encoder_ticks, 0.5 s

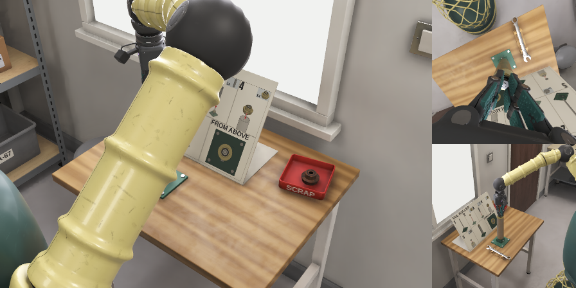R joints 133 -8 66 87 -42 -70 98, 584 326 287, -1 0 -100, 37 93 0, 12. Torso joints 513. Camera 115 -625 962, 45 65 -62, 83 -56 1
3560,1956,2803,3035,1570,1251,3167,12,513

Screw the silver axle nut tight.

3637,1916,2720,3033,1686,1303,3565,27,514
